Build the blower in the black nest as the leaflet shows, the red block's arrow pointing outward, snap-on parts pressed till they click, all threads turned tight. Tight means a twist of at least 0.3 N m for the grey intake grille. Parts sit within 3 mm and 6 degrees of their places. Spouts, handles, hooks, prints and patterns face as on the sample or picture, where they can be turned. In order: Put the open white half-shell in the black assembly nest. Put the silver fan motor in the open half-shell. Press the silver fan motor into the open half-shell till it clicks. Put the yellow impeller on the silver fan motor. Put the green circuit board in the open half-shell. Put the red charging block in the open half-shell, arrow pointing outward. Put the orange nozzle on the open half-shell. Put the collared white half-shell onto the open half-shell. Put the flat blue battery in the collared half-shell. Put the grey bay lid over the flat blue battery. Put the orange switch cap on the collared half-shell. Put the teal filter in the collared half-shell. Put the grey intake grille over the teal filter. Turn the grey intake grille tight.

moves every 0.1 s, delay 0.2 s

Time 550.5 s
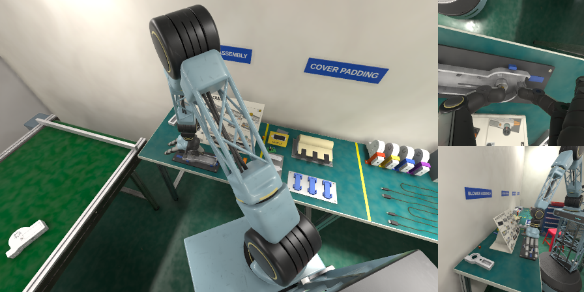C552 R457716410490599512401488512022t500477654i530624657m500523660r470622659e482543355

R498494500
hold
Rt500498502
Rt500499500
Rt500499499
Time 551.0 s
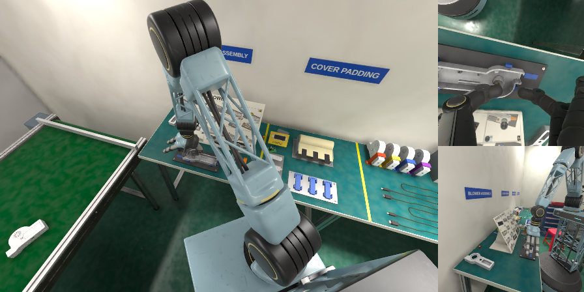C552 R456713410489599512402488512028t500472664i530624657m500523660r470622659e483541353

R500502500500500498500t500500498
R498503500499500493500t500501497
R496503499499500490500t500501497
R496502500499500491500t500502496
R500503501t500502497
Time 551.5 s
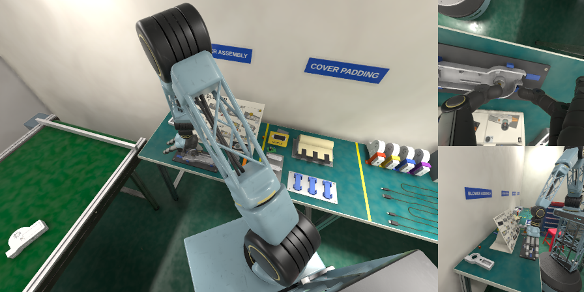C552 R456714410498599511401497512026t500473660i530624657m500523660r470623659e474544348

R501506501
R501509500
R500509499
R499512499
R499514499
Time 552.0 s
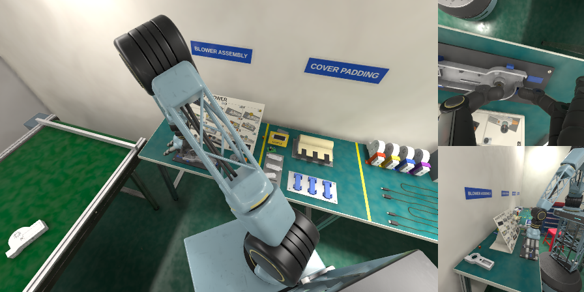C552 R456717410501599511401500513024t500476655i530624657m500523660r470623659e468547347

R498515499t500499504
R497514499t500498506
R497514499t500497507
Rt500497508m500501501
hold
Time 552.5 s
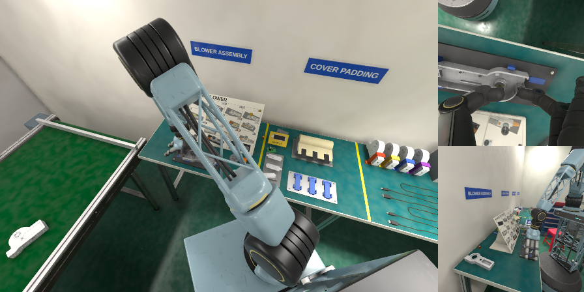C552 R456717411502599511401501513023t500476653i530624657m500522659r470623659e466548347

Rt500497509
R497511499m500501502
R497506499t500496510
R497501499t500496510m500501501
R498495499t500496509
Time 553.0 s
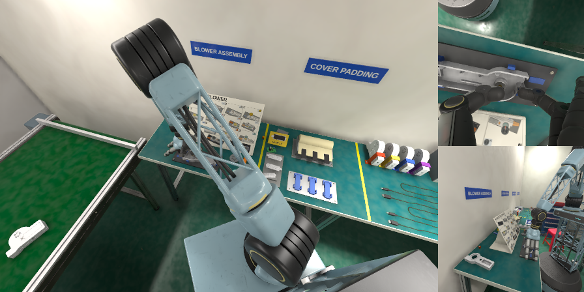C552 R456716410503599510401501512024t500476657i530624657m500523661r470623659e466548346

R499495499t500496506m500500499
R500497500
Rt500498500
Rt500499499
Rt500500497
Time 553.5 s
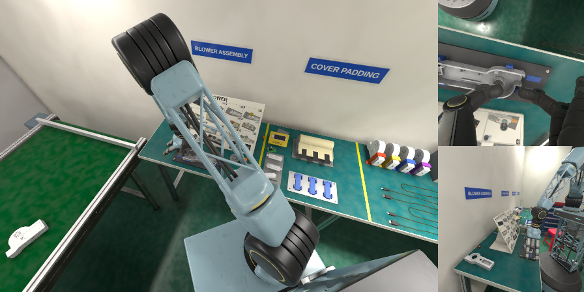C552 R456714410501599510401500512027t500473664i530624657m500523660r470623659e469545345

R500496500t500502495
R500491500
R500486499t500502497
R500485499
R500488500
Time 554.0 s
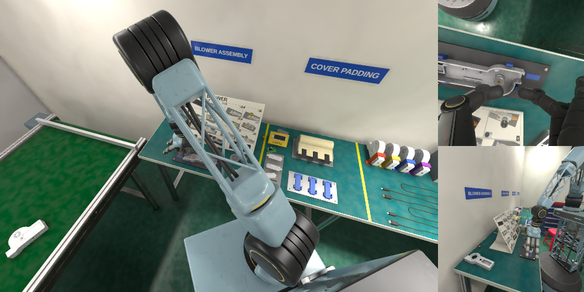C552 R456710410501599511401499512025t500475659i530624657m500523660r470623659e470543344

hold
hold
hold
hold
hold
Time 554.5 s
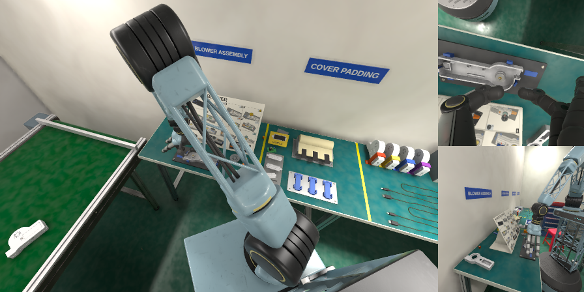C552 R456708410501599510401500512025t500475658i530624657m500523660r470623659e470541342

Rt500492507m500508507
Rt500473518m500528518
Rt500448520m500552519
Rt500444511m500556510
Rt500461501m500538500
Rt500479497m500518497
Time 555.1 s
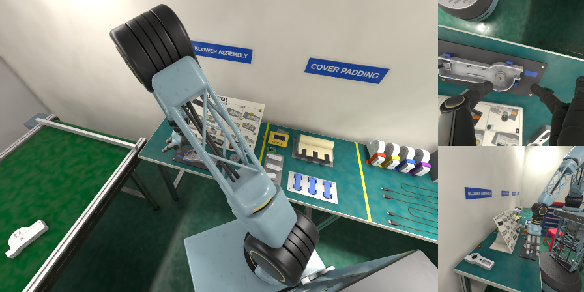C552 R456708410501599510401500512134t500423680i530624657m500580681r470623659e470541342

Rt500489497
hold
R501499500t500499499m500499500r500502498
R501497500t500504500m500495500
R502494500t500508500m500492500
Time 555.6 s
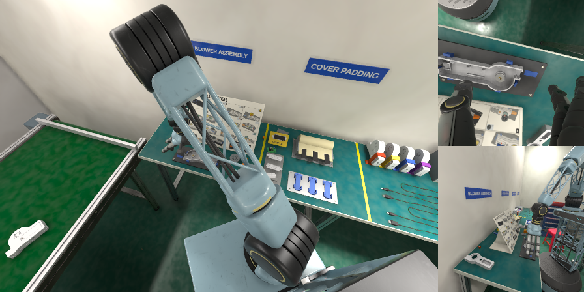C552 R456708410501599510401500512152t500408676i530624657m500590678r470623659e471541342

R503489501501499500500t500510499m500490499
R505484501t500510499m500490499
R508479502502499500500t500508499m500490499
R512476503502499500500t500507500m500490500
R515474504503498500500t500506500m500490500
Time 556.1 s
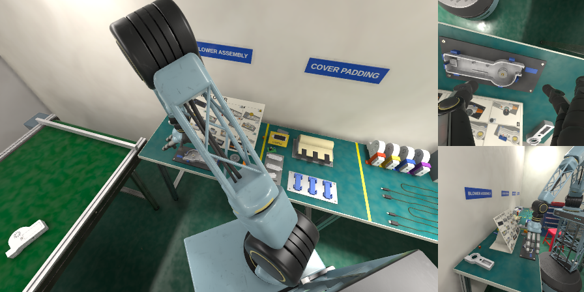C552 R459701411501599513401499511127t500423676i530624657m500573678r470622659e474537339

R518474505503498500500t500507500m500489500
R520475506503498500500t500507499m500489500
R522476506503499499500t500508499m500489500
R524475506504499499500t500508499m500489500
R525475506504498500500t500508500m500489500
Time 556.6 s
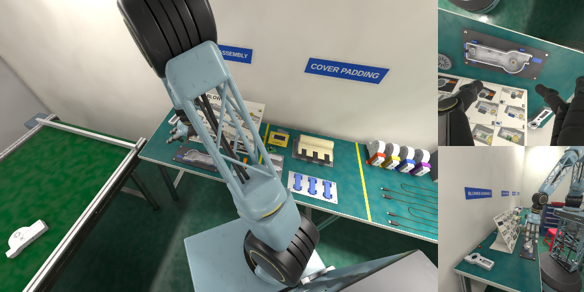C552 R467689413500598517400499508103t500432676i530624657m500558678r470622659e483528333

R527476507503498500500t500509500m500488500
R529477508503498499500t500509500m500495500
R531476509503498499500t500510500m500495500e519487489
R533475509504498500500t500509500m500497500
R539474511504498500500t500509500
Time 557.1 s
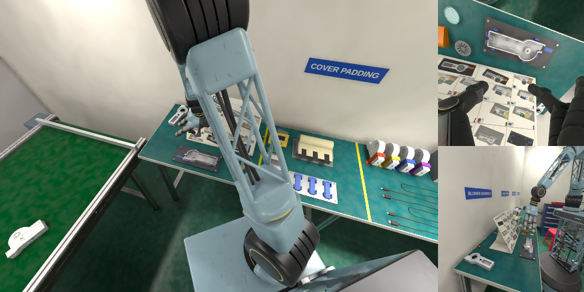C552 R483675418499597524400498504077t500445676i530624657m500545678r470622659e494520328

R543475512503498499500t500505500
R547475514503497499500t500505500
R550476515503497499500t500500501
R553478515502497500500t500503500i500499501m500494500r500502498
R553479515501498500500t500501500i500501500m500499500r500503497
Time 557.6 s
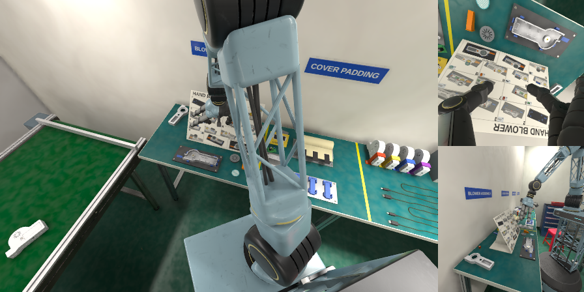C552 R505662425498596530400499499068t500451676i530624657m500543678r470622659e510513324

R553482516501498499500m500498500e524495501
R554483516501497499500t500503500m500502500r500504496e521497503
R554486515501497500500
R556487516500497500500r500505496
R556489516499497499500
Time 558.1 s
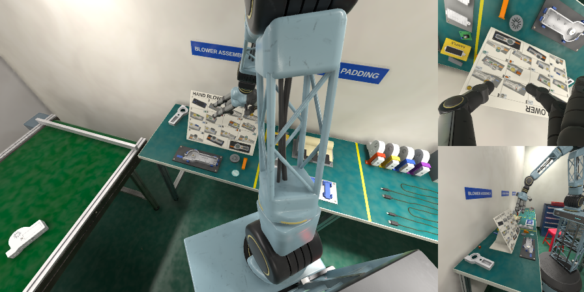C552 R530655432497595531400498494064t500454676i530624657m500541678r470621660e525511325

R555491517499497499500r500503497
R555494517499497500500
R557496517499497500500
R557499517498497500500e518511523
R556501516497497499500
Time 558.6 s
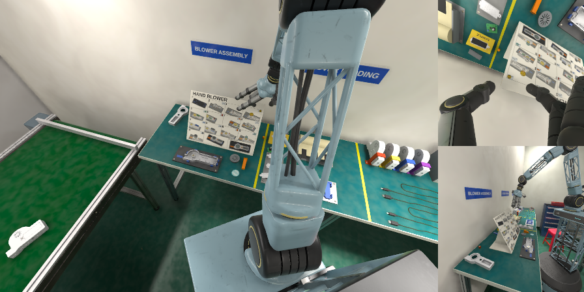C552 R558650441495596529401498488064t500455676i530624658m500542678r470625656e536513333

R555505516496497499500
R555509517495497500500
R555515517494496500500
R552520516494496500500
R549525516493497500500
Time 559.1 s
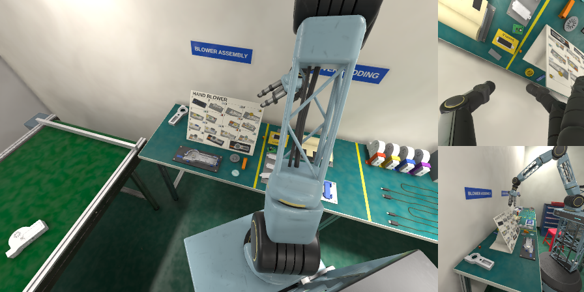C552 R586654450493598520402497482064t500455676i530624658m500542678r470625656e547523349

R543529517493498500500e523536540
R526532517494499501500e515534536
R505531515496499501500
R482529514499501500500
R465528515500503500500
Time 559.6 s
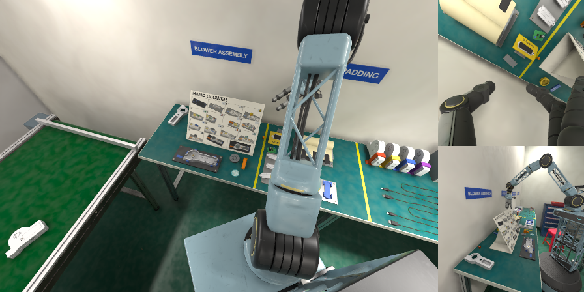C552 R602670459491599508403492479064t500455676i530624658m500542678r470625656e557539367

R456528516501505500500
R456527515501506501500
R460525514502506502500
R464523513502505502500e484510511
R468522512502504502500
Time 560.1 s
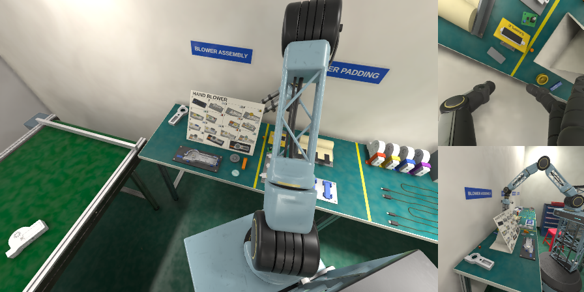C552 R581684466490599510401491488064t500455676i530624658m500542678r470625656e550545374

R470520511
R472521510502501502500
R473520510502499502500
R473520509502497501500
R473519508502495500500
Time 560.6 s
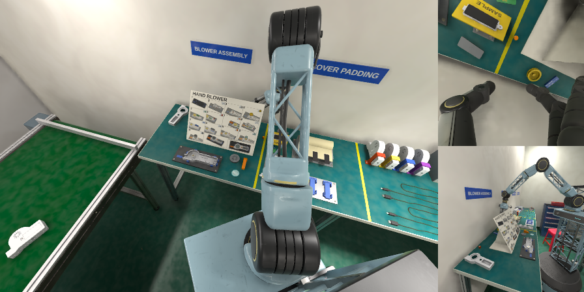C552 R568694471488598513401489490064t500455676i530624658m500542678r470625656e544551379

R473519507501493500500
R474517507500493499500
R475516506499494499500e484513509
R474513506499495498500
R477509505498496497500
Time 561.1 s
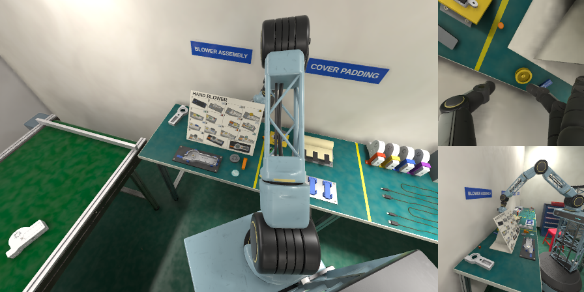C552 R553703475487598512403490479064t500455676i530624658m500542678r470625656e539556384

R481506504497498497500
R486503502497500498500
R491501501
R496501500499500499500
hold
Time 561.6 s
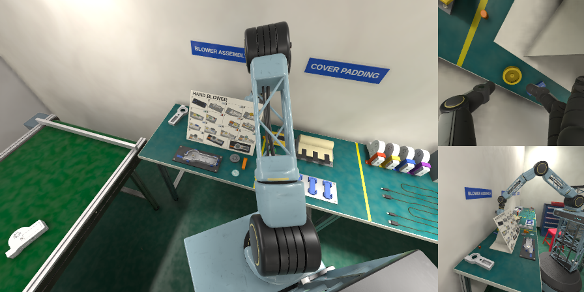C552 R546706476491599508403493477064t500455676i530624658m500542678r470625656e531560386

hold
hold
R500504500
R499511500
R497518499
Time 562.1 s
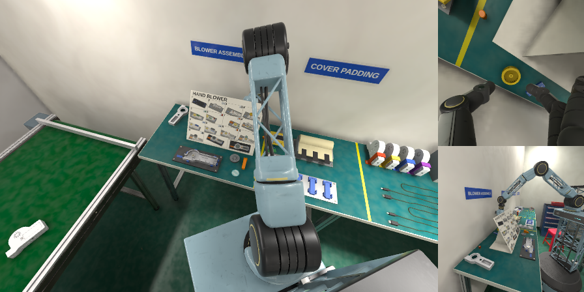C552 R545706476491599507403493477064t500455676i530624658m500542678r470625656e530561387

R497520499
R498518500
R499516501
R499512501
R498510500
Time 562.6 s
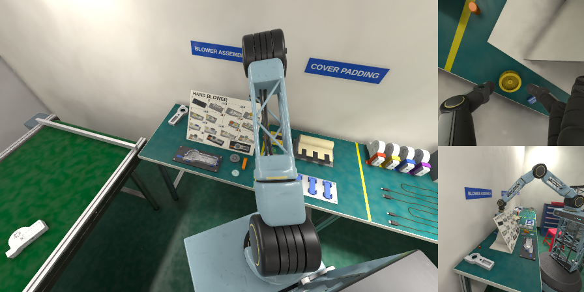C552 R544716476491599507403493477064t500455676i530624658m500542678r470625656e531566389

R499506500
hold
hold
hold
Rt500504500m500497500
Rt500505500m500495500
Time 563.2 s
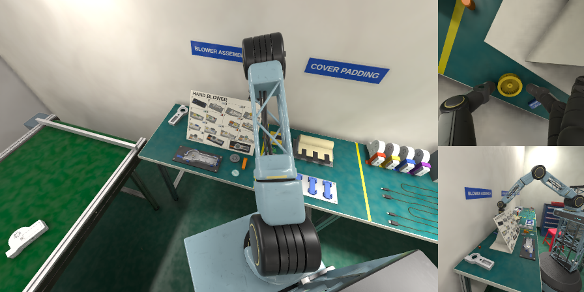C552 R544718476491599507403493477063t500456676i530624658m500542678r470625656e531568390

Rt500505500
Rt500505500m500495500
Rt500505500m500495500
Rt500505500m500495500
Rt500506500m500495500
Rt500501500m500499500
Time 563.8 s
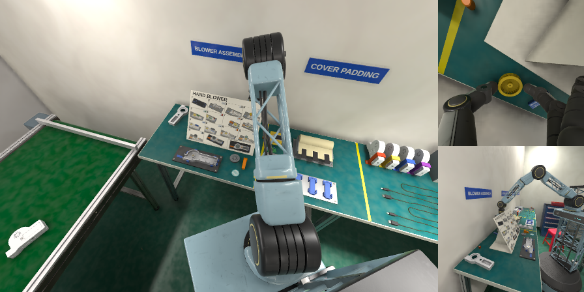C552 R544718476491599507403493477049t500462676i530624658m500534678r470625656e531568390

Rt500506499i500499501m500491498r500497503
Rt500511497i500496504m500482495r500493506
Rt500516495i500492507m500475492r500493506
Ri500491507r500492506
Rt500516496i500492506m500475492r500492506
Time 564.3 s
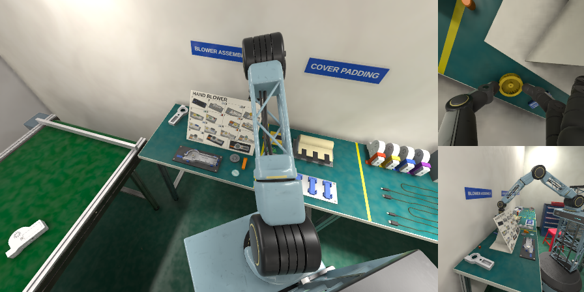C552 R544718476491599507403493477044t500465676i530620661m500532678r470620661e531568390

Ri500492506r500492506
Ri500492505m500480494r500492505
Rm500479493r500492505
Rr500492505
R500500500i500494503r500492505
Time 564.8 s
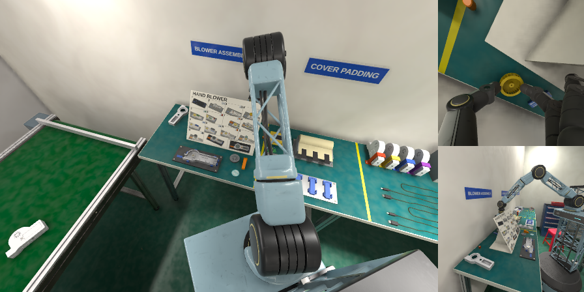C552 R544718476491599507403493477038t500468675i530607671m500529677r470608670e531568390

Ri500493504r500492504
hold
Ri500495502m500477493
R500500500r500496501
Ri500497501
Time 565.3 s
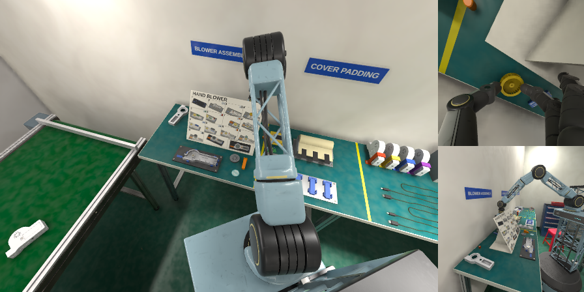C552 R544717476491599507403493477038t500469675i530599675m500529677r470598675e531568390

Ri500497501r500498501
hold
Rt500509498i500499500m500484495
Rt500503500i500501500m500495499
Rt500499500i500502499m500501500
hold
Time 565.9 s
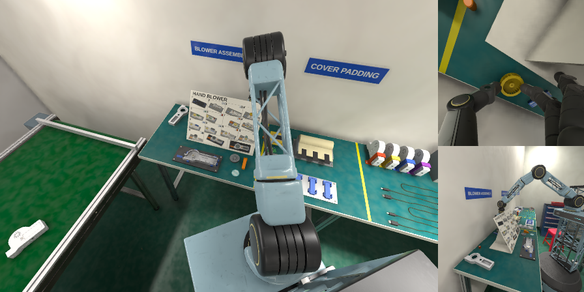C552 R544717476491599507403493477038t500468675i530595676m500529678r470595676e531568390

Rt500499500m500501500
Rt500499500m500502500
Rt500496500i500502499m500505500r500502499
Rt500491500i500511494m500510500r500512494
Rt500489500i500516491m500514500r500519490
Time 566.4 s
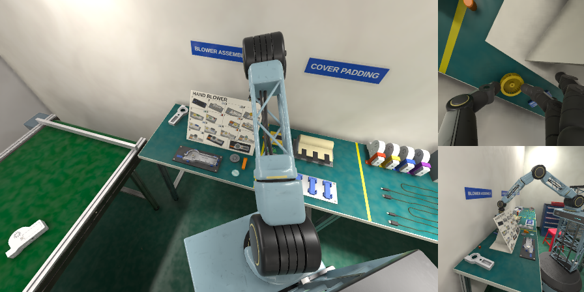C552 R544717476491599507403493477042t500466675i530597675m500532678r470595676e531568390

Ri500516490r500519488
Ri500513491m500504500r500514490
Ri500511492r500510492
Rr500509493
Ri500506496
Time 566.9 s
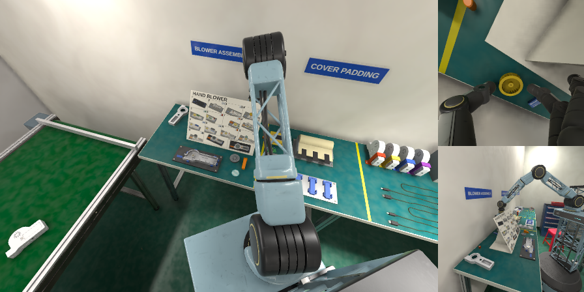C552 R544718476491599507403493477064t500456675i530618662m500544678r470619662e531568390

Ri500504497
hold
R500499500i500501499
R500494499
R500488499
R501480498
R502477498
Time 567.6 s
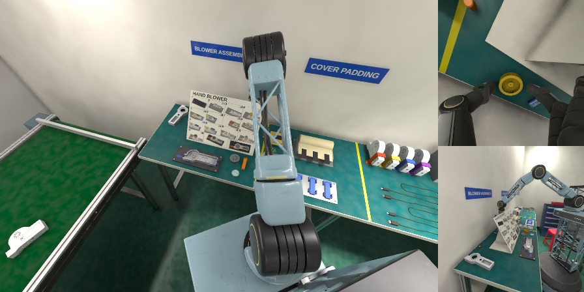C552 R544715476491599507403493477064t500456675i530625657m500543678r470624657e531566389

R502477498
R502483498
R501490499
hold
hold
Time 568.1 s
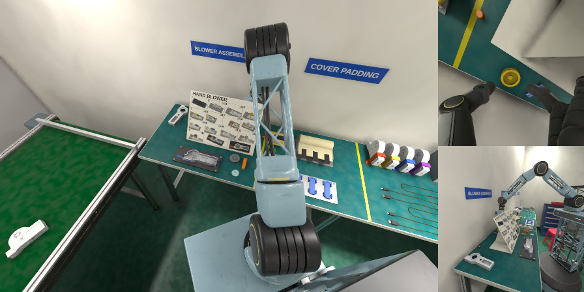C552 R545706475491599507403493477064t500456675i530625657m500543678r470624657e531560386

R500501500
R499505501
R498510501
R497516502
R497518502
R498516502e498512507
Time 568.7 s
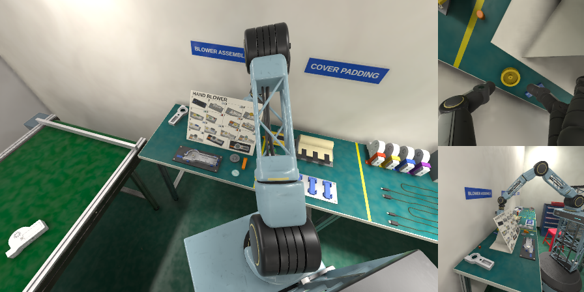C552 R544709476491599507403493477064t500456675i530625657m500543678r470624657e531562387

R499514501e498511506
R499512501500500500500e499509505
R499509501e500507504
R499505500
hold
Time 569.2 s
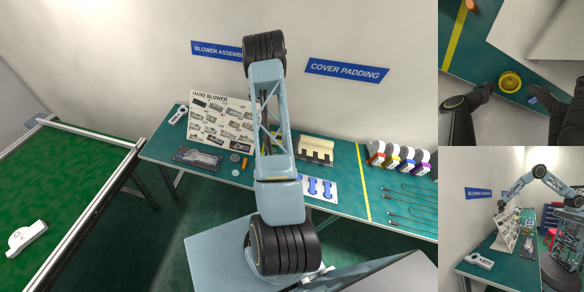C552 R543716476491599507403493477064t500456675i530625657m500543678r470624657e530567390

hold
R500500500
hold
R500502500
R500503500
R500504500
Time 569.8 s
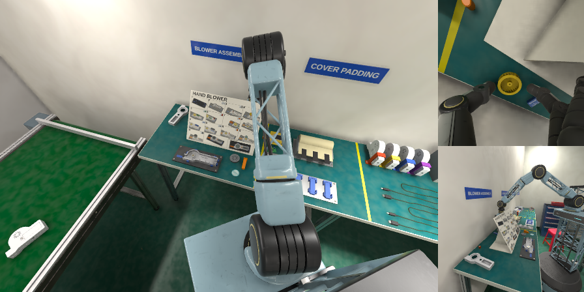C552 R543717476491599507403493477064t500456675i530625657m500543678r470624657e530568390

R500503500
R500503500
R500503500
R500503500
R500500500t500499501
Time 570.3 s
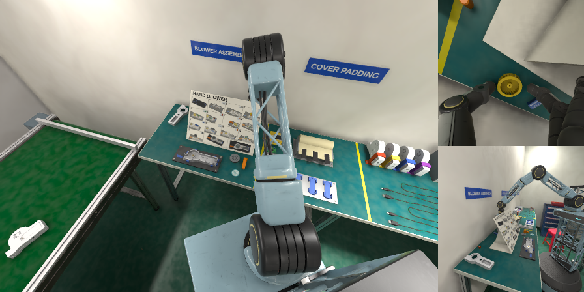C552 R543719476491599507403493477064t500456675i530625657m500543678r470624657e531569391

hold
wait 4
Rt500501500m500499500
Rt500505500m500495500
hold
Rt500505500m500495500
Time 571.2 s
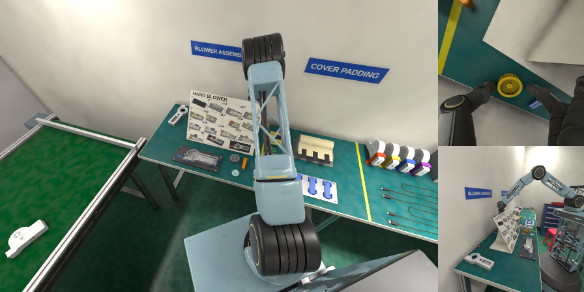C552 R543719476492599507403493477063t500456676i530625657m500542678r470624657e531569391

Rt500505500m500495500
Rt500505500m500495500
Rt500505500m500495500
Rt500505500m500496500
Rt500501500m500500501
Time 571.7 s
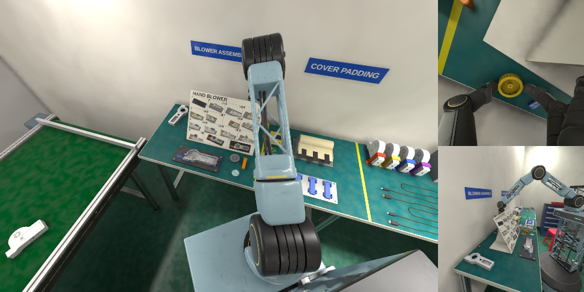C552 R543719476492599507403493477049t500462676i530625657m500534678r470624657e531569391

Rt500506498i500497502m500491498r500499501
Rt500511497i500493506m500482495r500495504
Rt500516496i500493506m500476492r500491507
Ri500492506m500477493r500492506
Rt500516496i500492506m500477493r500492506
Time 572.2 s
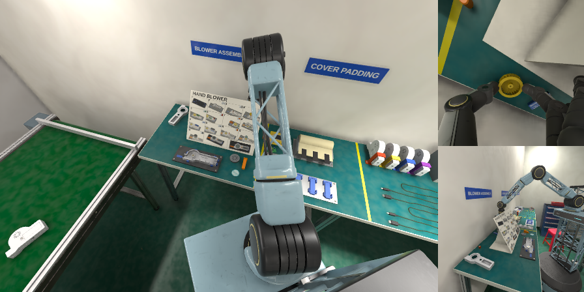C552 R543719476491599507403493477045t500464675i530618662m500532677r470618663e531569391

Ri500492506r500492505
Ri500492505r500492505
Ri500492505r500492505
Ri500492505r500492505
R500497500i500492505r500492505
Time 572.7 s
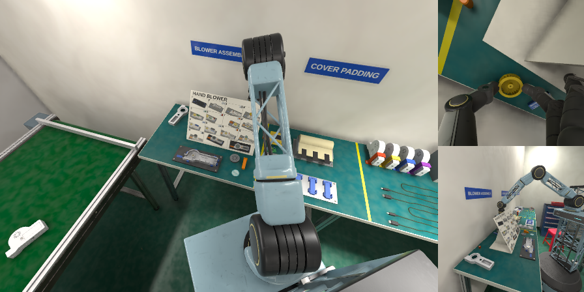C552 R543719476491599507403493477045t500464675i530607670m500532677r470607670e531569391

R500493500i500493504r500492504
R501485500501501501500
R504479499502502502500r500496502
R515474496503504503500r500497501
R527472493504506503500
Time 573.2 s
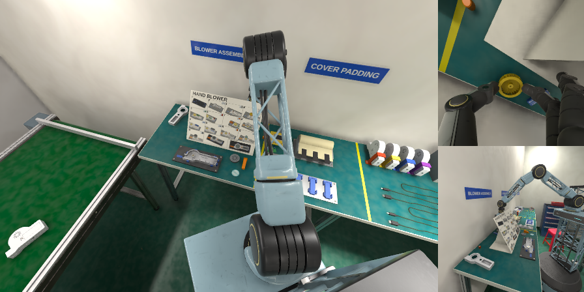C552 R544714476490599508403492478045t500464675i530598675m500532677r470597675e532565389

R539470490502508503500
R544469488500508503500e523478485
R546468486499507502500e519480485
R546468484498504500500
R546468481497500498500
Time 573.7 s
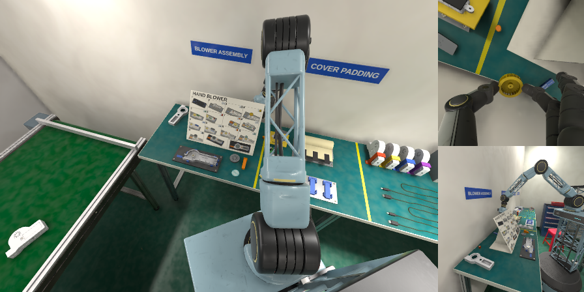C552 R564697471487598513401488491045t500464675i530598675m500532677r470595676e543553381

R545469481497497498500
R545470480497495498500
R546470479497493498500
R546470479498493498500
R545471478499494498500e515486485
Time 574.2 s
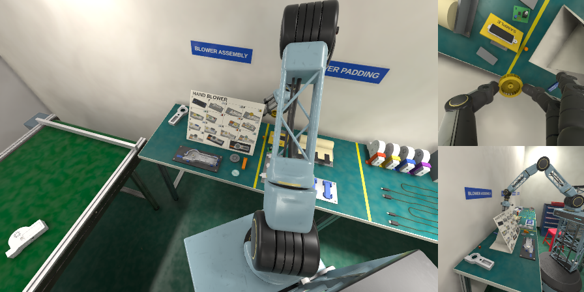C552 R588681461489599508402491483045t500464675i530598675m500532677r470595676e552544373

R543471477499496498500
R536472476499498499500
R521475473
R501481470
R478487468499502499500
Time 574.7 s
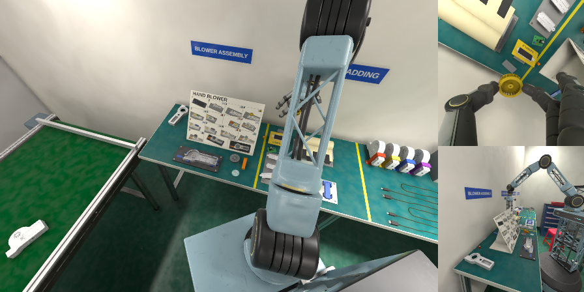C552 R604668449491599507403492479045t500464675i530598675m500532677r470595676e559536363

R462493467499503499500
R452498468499504500500
R449501470500503501500e473480475
R448503474500503500500
R447504476499503500500
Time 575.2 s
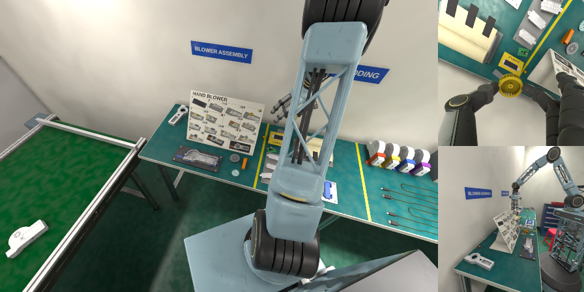C552 R584665432491599508402493484045t500464675i530598675m500532677r470595676e549523350

R446505477499504500500
R446506478499504501500
R446507480500503501500
R446508481500503501500
R445509482499503500500e476494489
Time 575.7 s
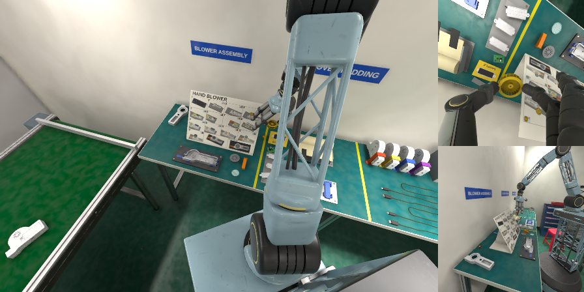C552 R560668422492599508401493489045t500464675i530598675m500532677r470595676e538516339

R444509483499503500500e475496491
R443510484499503500500e476497492
R445511484500503501500e478498493
R445511486500503501500
R444511488500503501500
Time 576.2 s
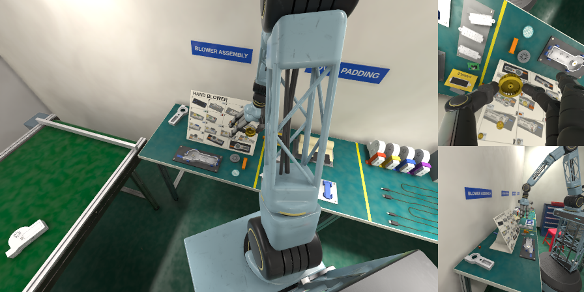C552 R529674412493599508400493496045t500464675i530598675m500532677r470595676e526515334

R444512489500503501500
R444513489500503501500
R444514491500503500500
R443515493500503500500
R443516496500504501500e465512504
